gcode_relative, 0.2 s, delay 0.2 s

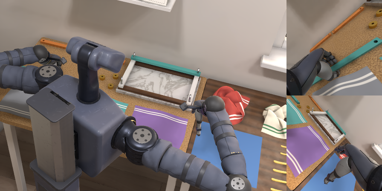R 405 -245 932, 0 0 -100, 74 67 0, 96, tips 15 -12 123, 21 106 124, 4 106 125, -13 107 122, -28 104 102. L 305 477 806, 0 0 -100, -91 -41 0, 28, tips 15 -25 124, 21 -68 125, 4 -68 125, -13 -69 121, -28 -71 110. Base. Camera -675 -733 2144, 59 42 -69, 63 -77 8

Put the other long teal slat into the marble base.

T2 G91 G1 X0.4 Y0.1 Z-2.4 A0.0 B0.0 C0.0 S28.8
